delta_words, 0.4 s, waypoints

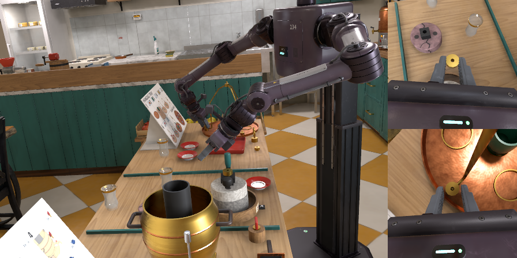R 4 615 1989, 36 87 34, 69 0 -73, 31. L -12 460 1157, -64 71 29, 41 0 91, 22. Base. Camera 651, -3 30 95, 100 10 0

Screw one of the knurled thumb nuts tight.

R right 6 ccw 34 L right 1 up 1 close 9 B500500500
